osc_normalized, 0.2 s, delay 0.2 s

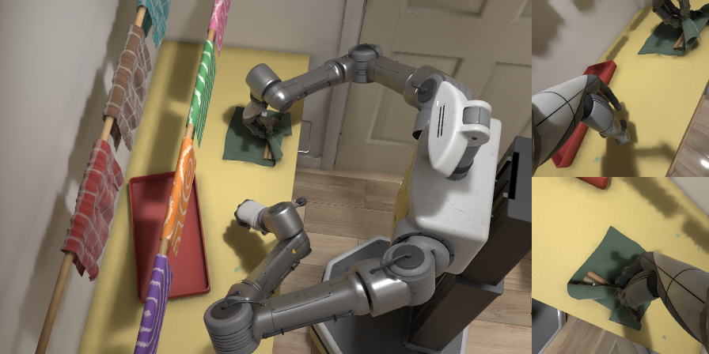R 527 -254 805, -56 -4 -83, 83 6 -56, 0, tips 19 51 132, 26 61 136, 6 57 134, -11 55 132. L 488 58 814, 0 0 -100, -93 37 0, 10, tips 17 -32 122, 18 -70 123, 7 -47 80, -11 -43 71. Base. Camera 265 745 2441, 13 -46 -88, -96 -27 0

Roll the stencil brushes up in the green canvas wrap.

[0.002, 0.002, -0.002, -0.002, 0.018, 0.000, 0.99, 0.000, 0.000, 0.000, 0.000, 0.000, 0.000, 0.000, 0.000, 0.000, 0.000, 0.000, 0.000, 0.000, 0.000, 0.000, 0.000, 0.000, 0.000, 0.79, 0.000, 0.000, 0.000, 0.000, 0.000, 0.000, 0.000, 0.000, 0.000, 0.000, 0.000, 0.000, 0.000, 0.000, 0.000]
